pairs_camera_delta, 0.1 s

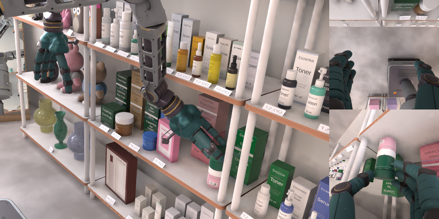R 200 161 1350, 68 68 27, -11 -27 96, 70, tips 0 -49 232, 37 41 234, 0 49 235, -37 38 234. L -509 -135 1644, -8 92 38, 68 33 -65, 202, tips 0 120 232, 37 -117 235, 0 -117 235, -37 -117 235. Camera 798, 8 -92 -38

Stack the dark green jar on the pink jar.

R: position x=-1 y=+2 z=+0 rotation rx=-0.3 ry=+0.0 rz=+0.0 grip=+2 thumb thumb_x=+0 thumb_y=-1 thumb_z=-1 index index_x=+0 index_y=+2 index_z=+0 middle middle_x=+0 middle_y=+2 middle_z=+0 ring ring_x=+0 ring_y=+3 ring_z=+0 | L: position x=+0 y=+0 z=+0 rotation rx=+0.0 ry=+0.0 rz=+0.0 index index_x=+0 index_y=+0 index_z=+0 middle middle_x=+0 middle_y=+0 middle_z=+0 ring ring_x=+0 ring_y=+0 ring_z=+0
